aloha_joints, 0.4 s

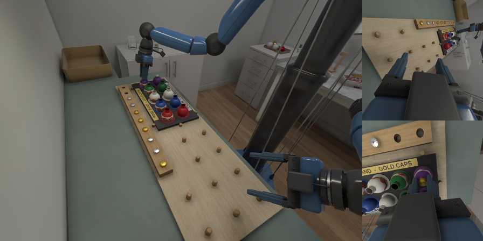R joints 52 20 80 6 -93 -38, 412 -604 85, 17 -4 -98, -24 -97 0, 23. L joints 10 14 87 55 -97 -36, 545 110 167, 12 -81 -58, -64 -51 57, 75. Torso joints 808. Base. Camera 836 130 511, -53 -53 -66, -74 67 7
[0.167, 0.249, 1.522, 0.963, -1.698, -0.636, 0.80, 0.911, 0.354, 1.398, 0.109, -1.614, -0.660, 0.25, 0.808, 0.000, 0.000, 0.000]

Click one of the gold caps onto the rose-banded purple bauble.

[0.167, 0.249, 1.522, 0.963, -1.698, -0.636, 0.80, 0.910, 0.355, 1.395, 0.109, -1.613, -0.659, 0.41, 0.808, 0.000, 0.000, 0.000]
